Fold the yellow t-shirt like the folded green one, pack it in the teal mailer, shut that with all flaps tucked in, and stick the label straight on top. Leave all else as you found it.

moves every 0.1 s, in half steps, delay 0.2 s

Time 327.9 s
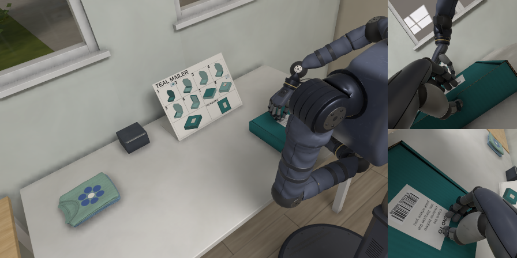C540 R571709504500600500417500445015t515532625i521561625m504561626r488562622l472564610e658622512 L600711469474566571523575438026t515474624i521433626m504433625r488432622l473430609e545688385

R501514498
hold
hold
Rt499502500
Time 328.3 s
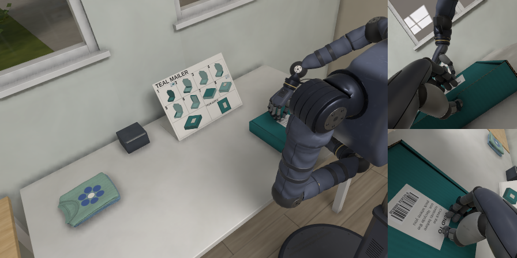C540 R571709504500600500416500445015t516531624i521561625m504561626r488562622l472564610e657623512 L600711469474566571523575438025t515473624i521433626m504433625r488432622l473430609e545688385

hold
Rm500501499
R504512495500498500500
R507512490501498498500t499502500i500501500
R509514484501500496500
R512512481t501502500
R515512477m500499501
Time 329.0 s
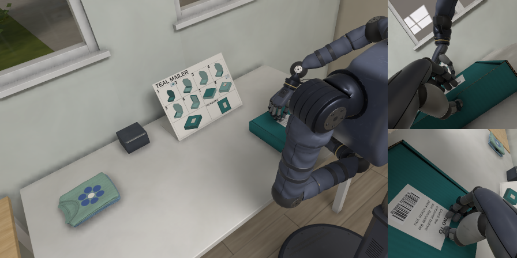C540 R571709504500600501417501445015t513532624i521561625m504562625r488562622l472564610e658622512 L600711469474566571523575438025t515473624i521433626m504433625r488432622l473430609e545688385

R517512478t504502500
R517514476t505501500i501502501
R520514475
R520512473t504499501m500502501
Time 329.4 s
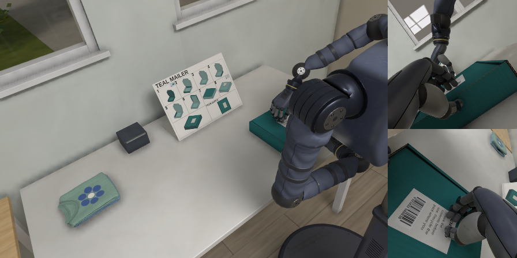C540 R573709501501600502417502445012t512534624i521560625m504561625r488562622l472564610e659620512 L600711469474566571524575438025t515473624i521433626m504433625r488432622l473430609e545688385

R520514473t503498501i500503502
R520514475t500498501i500504502
R522514473t499499500i500506502m500503501
R522514473t499499500
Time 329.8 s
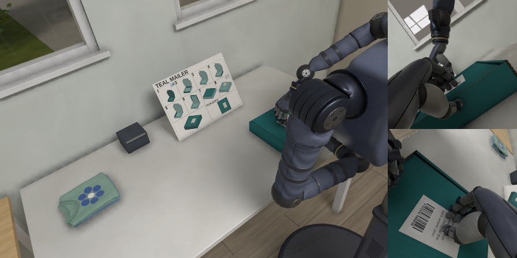C540 R576709495500600501417501445011t517534625i521558625m504560625r488562622l472564610e661619513 L600711469474566571523575438025t515473624i521433626m504433625r488432622l473430609e545688385

R520514473t501498500i501506501
R520514473
R520514475i501506501
R519512476
